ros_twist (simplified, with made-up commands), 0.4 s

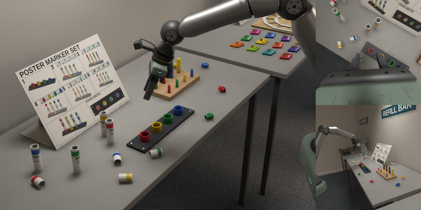R 671 -47 991, 37 5 -93, 8 -100 -2, 48. Base. Camera 529 1259 1712, 7 -86 -51, -100 -7 -1

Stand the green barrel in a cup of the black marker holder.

twist: {linear: {x: 0.178, y: 0.159, z: -0.036}, angular: {x: 0.01, y: -0.27, z: 0.06}}
gripper: {position: 0.048}
cmd_vel: {linear: {x: 0.000, y: 0.000}, angular: {z: 0.000}}
